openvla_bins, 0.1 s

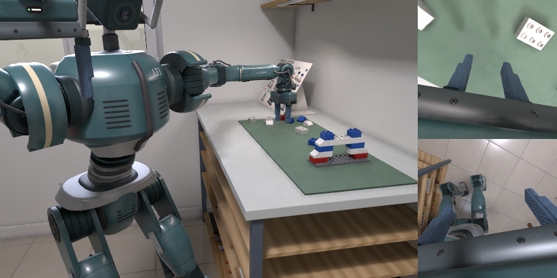R -222 -58 438, 4 95 31, -69 25 -68, 110. L 318 -85 1403, 3 95 30, 57 23 -79, 45. Base. Camera 1266, -4 -95 -31

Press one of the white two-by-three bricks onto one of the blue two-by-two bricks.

128 128 128 128 128 128 255 128 128 128 128 128 128 104 125 130 128
